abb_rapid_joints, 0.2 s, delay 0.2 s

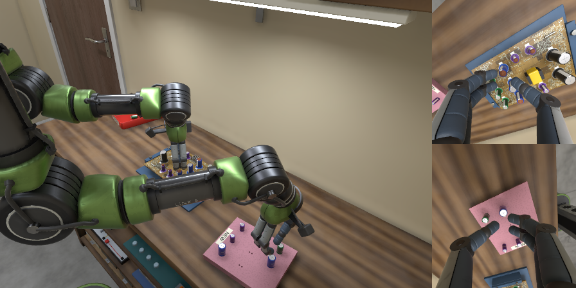R joints 35 -3 98 15 -61 155, 434 -443 869, -6 1 -100, -97 23 6, 14, tips 0 -17 145, 12 15 146, -12 15 146. L joints -44 19 72 -37 -96 -84, 477 -77 880, -3 -3 -100, 58 81 -4, 22, tips 0 20 145, 12 -19 146, -12 -18 146. Torso joints 737. Base. Camera 38 -633 1415, 61 56 -56, 68 -73 1
T_ROB_R: MoveAbsJ [35.1,-3.1,98.4,14.6,-61.4,155.0], vmax, fine, tool0;
T_ROB_R: g_MoveTo 14.4;
T_ROB_R: Set_thumb [0.0,-16.6,145.1];
T_ROB_R: Set_index [11.5,14.9,146.4];
T_ROB_R: Set_middle [-11.5,15.0,146.3];
T_ROB_L: MoveAbsJ [-43.9,18.9,72.4,-37.4,-96.2,-84.3], vmax, fine, tool0;
T_ROB_L: g_MoveTo 22.3;
T_ROB_L: Set_thumb [0.0,20.5,145.3];
T_ROB_L: Set_index [11.5,-19.3,146.5];
T_ROB_L: Set_middle [-11.5,-18.5,146.4];
Set_torso [737.4];
Set_base [0.0,0.0,0.0];

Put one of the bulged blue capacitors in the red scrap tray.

T_ROB_R: MoveAbsJ [36.3,-2.7,93.6,14.5,-56.5,155.3], vmax, fine, tool0;
T_ROB_R: g_MoveTo 14.7;
T_ROB_R: Set_thumb [0.0,-16.7,145.1];
T_ROB_R: Set_index [11.5,15.2,146.5];
T_ROB_R: Set_middle [-11.5,15.1,146.2];
T_ROB_L: MoveAbsJ [-44.1,19.2,66.5,-37.0,-90.4,-82.2], vmax, fine, tool0;
T_ROB_L: g_MoveTo 22.6;
T_ROB_L: Set_thumb [0.0,20.8,145.3];
T_ROB_L: Set_index [11.5,-19.8,146.7];
T_ROB_L: Set_middle [-11.5,-18.8,146.5];
Set_base [0.1,0.0,0.0];
